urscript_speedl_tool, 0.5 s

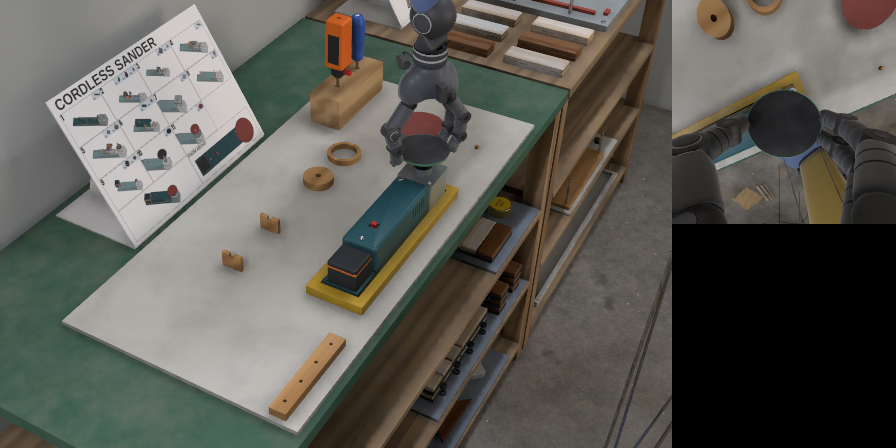R 154 1020 1471, -1 100 1, 87 0 50, 88, tips 0 -57 177, 15 54 178, -15 54 178. Base. Camera 1158, 0 63 77, 100 0 0

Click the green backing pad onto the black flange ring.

speedl(in_tool([-0.001, 0.000, 0.004, 0.00, 0.00, 0.00]), a=5)
rq_move(101)
set_thumb([0.000, -0.034, 0.002])
set_index([0.000, 0.030, 0.002])
set_middle([0.000, 0.030, 0.002])
set_base([0.000, 0.000, 0.000])
